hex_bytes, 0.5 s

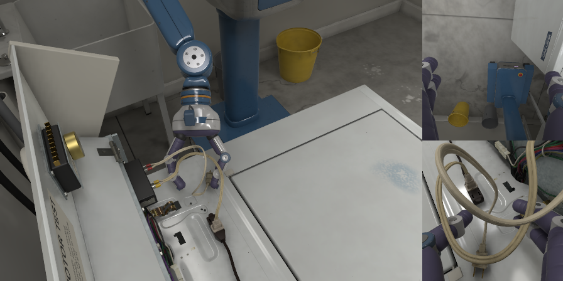R -76 569 428, -4 64 -76, -100 -2 3, 49, tips 0 -34 146, 12 32 147, -12 33 147. L 584 429 742, 1 100 0, -90 0 -44, 126, tips 0 75 145, 12 -74 147, -12 -74 147. Camera 628, -6 73 68, 100 9 0

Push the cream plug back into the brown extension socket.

7A37D477370245B8AEC118008288018007DC8008007DE801800800800800800800000800800800800800800800800800
